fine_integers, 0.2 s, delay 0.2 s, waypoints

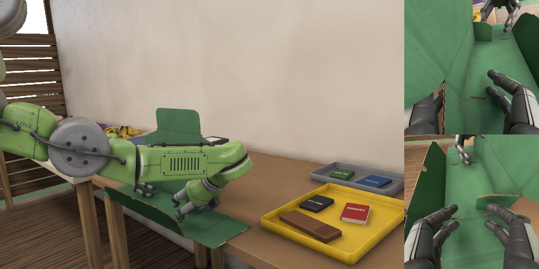R 480 -133 45, 9 74 -67, 99 -10 1, 51, tips 18 -33 147, 18 35 147, -18 33 147, -18 -33 147. L 530 100 37, 26 -83 -50, -96 -18 -19, 57, tips 18 36 147, 18 -36 147, -18 -36 147, -18 36 147. Base. Camera -13 -784 406, 64 75 -20, 75 -66 -7
47963,-13333,4528,-18258,-16519,-8263,5148,1838,-3255,14680,1842,3493,14691,-1842,3302,14662,-1842,-3282,14654,53003,10023,3680,17310,-16068,11792,5681,1846,3647,14671,1842,-3634,14667,-1842,-3597,14670,-1842,3646,14650,0,0,0

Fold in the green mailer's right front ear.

47759,-18796,4229,-16736,-17766,-8496,5010,1830,-3325,14655,1842,3345,14664,-1842,3297,14667,-1842,-3240,14628,52978,9784,2469,17326,-16293,11991,5436,1838,3666,14683,1842,-3343,14657,-1842,-3637,14671,-1842,3132,14769,-31,0,-3
